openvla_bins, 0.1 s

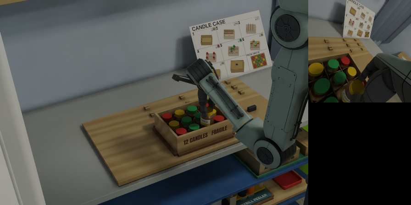R 207 28 1579, 2 84 55, 56 -46 69, 20, tips 20 29 149, 20 83 150, 8 54 76, -13 51 67. Base. Camera 1860, -5 -84 -54

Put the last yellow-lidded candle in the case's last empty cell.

129 136 133 128 128 128 10 128 128 128 128 128 128 128 128 128 128 128 128 128 128 128
